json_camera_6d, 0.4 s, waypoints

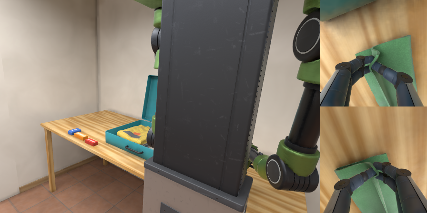R 432 409 978, -9 97 20, -70 9 -71, 0, tips 0 -4 140, 12 7 144, -12 7 144. L 243 369 1103, -8 98 20, 84 -4 54, 0, tips 0 3 140, 12 -7 144, -12 -7 144. Base. Camera 636, 6 -97 -23
{"right": {"position": [0.432, 0.409, 0.978], "rotation": [0.710, 0.206, -0.674, -0.699, 0.086, -0.710], "gripper": 0.000, "thumb": [0.000, -0.004, 0.140], "index": [0.012, 0.007, 0.144], "middle": [-0.012, 0.007, 0.144]}, "left": {"position": [0.243, 0.369, 1.103], "rotation": [-0.536, -0.217, 0.816, 0.840, -0.040, 0.541], "gripper": 0.000, "thumb": [0.000, 0.003, 0.140], "index": [0.012, -0.007, 0.144], "middle": [-0.012, -0.007, 0.144]}, "base": [0.000, 0.000, 0.000]}

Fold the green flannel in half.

{"right": {"position": [0.430, 0.415, 0.975], "rotation": [0.708, 0.204, -0.676, -0.700, 0.084, -0.709], "gripper": 0.000, "thumb": [0.000, 0.015, 0.129], "index": [0.012, -0.011, 0.135], "middle": [-0.012, -0.011, 0.135]}, "left": {"position": [0.240, 0.374, 1.101], "rotation": [-0.535, -0.218, 0.816, 0.840, -0.040, 0.540], "gripper": 0.000, "thumb": [0.000, -0.016, 0.128], "index": [0.012, 0.010, 0.135], "middle": [-0.012, 0.010, 0.135]}, "base": [0.000, 0.000, 0.000]}
